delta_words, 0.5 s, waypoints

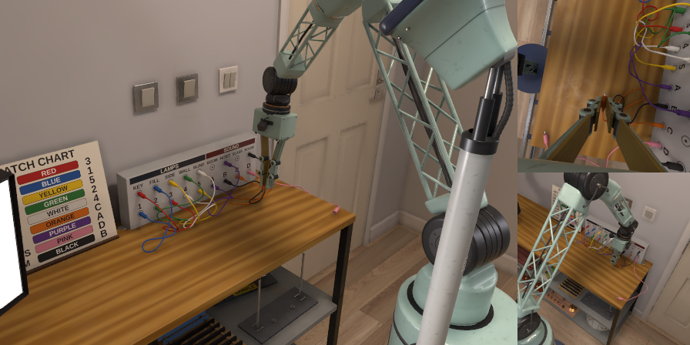R 55 735 1492, -7 99 -9, -74 0 67, 12. Camera 849, 2 43 90, 100 -4 0

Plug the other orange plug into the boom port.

R left 54 up 20 near 7 cw 41 close 12
